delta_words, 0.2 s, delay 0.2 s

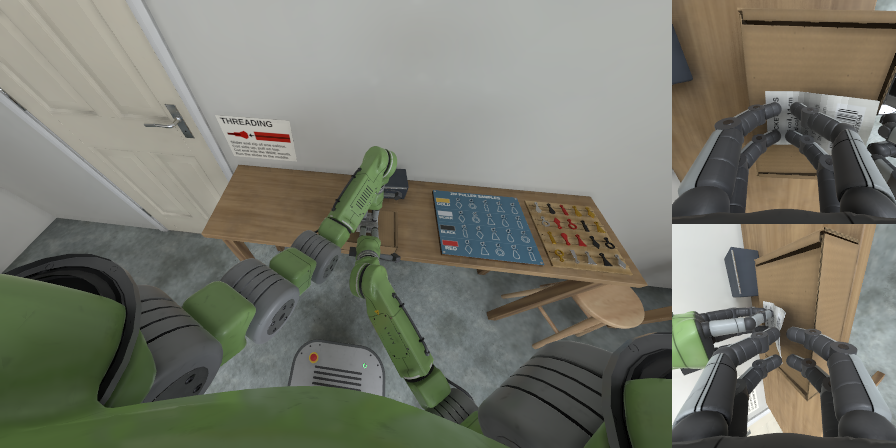R 103 647 379, 11 57 81, -8 82 -56, 6, tips 18 -12 147, 18 11 145, -18 10 146, -18 -11 146. L 119 669 480, 1 100 3, -14 3 -99, 9, tips 19 14 148, 18 -11 147, -18 -11 147, -18 10 147. Base. Camera 749, 0 83 55, 100 0 0

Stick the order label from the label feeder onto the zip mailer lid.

R left 2 up 1 near 13 tipaway 0 open 2t500499500i500502502m500502500r500498500 L left 3 down 9 tipleft 1 close 9t499493497i500510496m500510496r500492496 B500500500
